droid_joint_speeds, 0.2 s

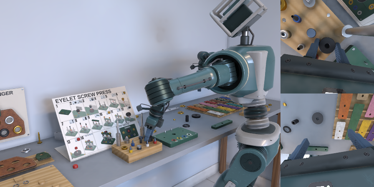R joints 88 80 -84 124 -88 94 -136, 351 -339 193, -1 -1 -100, 0 -100 1, 110. L joints 76 66 -104 127 -130 69 -96, 392 268 53, 31 6 -95, 22 -97 1, 44. Torso joints 430. Base. Camera -252 1249 540, 56 -80 -22, -82 -57 -3

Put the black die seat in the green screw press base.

[0.00, 0.00, 0.00, 0.00, 0.00, 0.00, 0.00, 0.00, 0.05, 0.02, 0.03, 0.04, 0.06, 0.05, -0.02, 0.69, 0.000, 0.000, 0.000, 0.00]
